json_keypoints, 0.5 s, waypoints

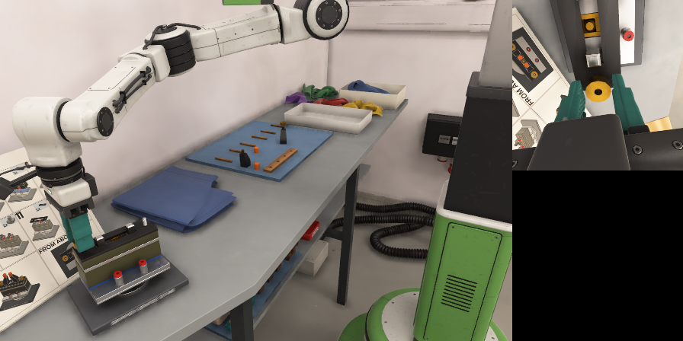R 540 610 1003, 0 -1 -100, -96 27 0, 33. Base. Camera -35 934 1397, 47 -78 -42, -86 -50 -3
{"arm": {"points": [540.3, 610.5, 1122.5, 565.8, 602.8, 1002.5, 514.3, 617.0, 1002.6]}, "base": [0.0, 0.0, 0.000]}

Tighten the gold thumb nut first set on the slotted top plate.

{"arm": {"points": [540.4, 610.8, 1123.1, 549.6, 606.4, 1003.1, 530.6, 613.9, 1003.1]}}
